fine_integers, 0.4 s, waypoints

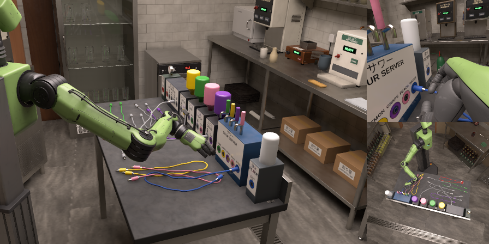R 354 -684 115, 29 -62 -72, -76 -61 22, 7, tips 18 31 106, 18 63 108, 6 43 74, -10 40 66. Base. Camera -915 -827 845, 89 19 -42, 22 -97 4
35377,-68365,11494,23274,-9968,7577,750,1757,3075,10649,1766,6323,10795,624,4327,7418,-974,3995,6612,0,0,0

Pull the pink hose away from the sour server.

36142,-66468,5777,22620,-15995,5116,777,1759,3043,10641,1743,6303,10802,615,4319,7351,-976,3994,6622,0,0,1
